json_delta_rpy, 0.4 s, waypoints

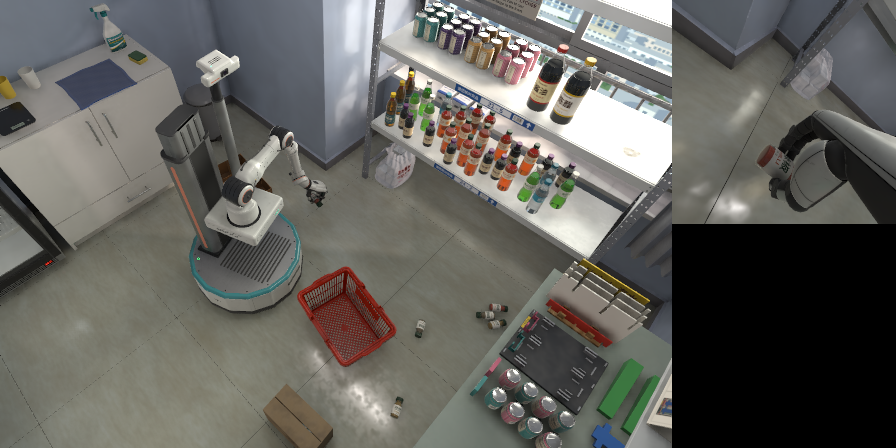R 179 546 186, 4 -14 -99, 48 87 -10, 36, tips 21 38 176, 33 95 177, 9 96 177, -14 60 79, -31 60 72. Base. Camera 1021 -1005 2333, -24 54 -81, 91 42 1

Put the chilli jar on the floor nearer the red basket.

{"arm": {"position": {"x": 73.9, "y": 33.5, "z": 11.0}, "rotation": {"roll": 0.3, "pitch": 0.2, "yaw": 1.9}, "grip": 0.16, "thumb": {"thumb_x": 2.4, "thumb_y": 25.4, "thumb_z": -7.3}, "index": {"index_x": -1.5, "index_y": -12.8, "index_z": -3.2}, "middle": {"middle_x": -0.6, "middle_y": -13.0, "middle_z": -4.4}, "ring": {"ring_x": -0.4, "ring_y": -0.5, "ring_z": 0.4}, "little": {"little_x": 0.5, "little_y": 0.0, "little_z": 0.0}}}
